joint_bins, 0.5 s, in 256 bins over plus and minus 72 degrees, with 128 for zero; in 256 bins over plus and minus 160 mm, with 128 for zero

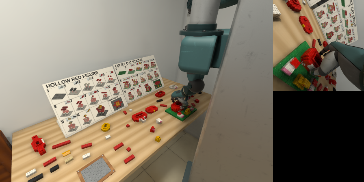R joints -45 87 112 -61 -33, 339 273 48, 34 -12 -93, 33 94 0, 36, tips 15 12 124, 15 81 125, 6 44 63. Torso joints 979. Base. Camera -405 129 533, 75 47 -47, 52 -85 -3

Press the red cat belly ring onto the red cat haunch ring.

128 131 125 129 128 53 128 135 126 129 122 125 128 128 128 128 128 128 128
